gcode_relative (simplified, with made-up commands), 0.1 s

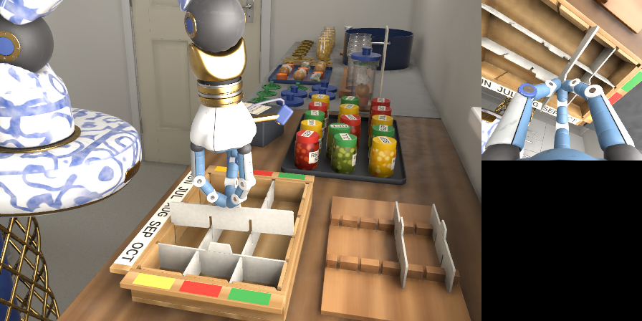R 444 -91 105, 4 6 -100, 1 -100 -6, 0, tips 0 -9 146, 5 4 145, -6 4 145. Base. Camera 611 -691 427, -22 89 -39, 97 24 0

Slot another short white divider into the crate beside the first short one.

G91 G1 X0.4 Y0.3 Z-2.5 A0.0 B1.2 C0.0 S0.0
